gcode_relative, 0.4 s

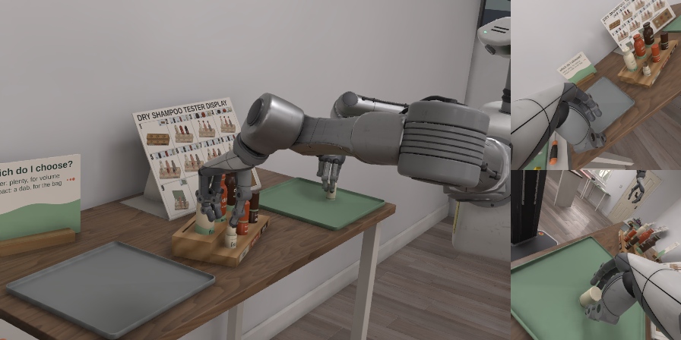R 555 -429 889, 0 0 -100, -4 100 0, 38, tips 14 24 134, 26 78 136, 7 78 135, -11 43 71. L 502 397 1053, -1 0 -100, -97 25 1, 31, tips 15 -27 134, 26 -74 135, 7 -74 135, -11 -44 71. Base. Camera -22 1462 1497, 39 -88 -28, -90 -42 7

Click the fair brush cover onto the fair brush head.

T1 G91 G1 X-0.4 Y0.2 Z-2.6 A0.0 B0.0 C0.0 S28.4
T1 M100 (thumb) 1.5 5.8 0.0
T1 M100 (index) 0.0 -7.6 0.0
T1 M100 (middle) 0.0 -6.0 0.0
T2 G91 G1 X0.0 Y0.0 Z0.0 A0.0 B0.0 C0.0 S30.9
